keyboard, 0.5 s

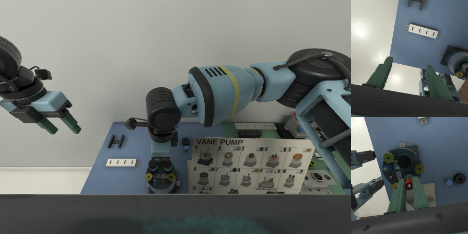R -49 389 201, -10 99 0, -5 0 100, 13. L -331 293 234, 0 100 0, 100 0 2, 60. Base. Head 0 46. Camera 622, 0 72 70, 100 0 0

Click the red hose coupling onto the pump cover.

R> d7 f54 s51 q9 x13
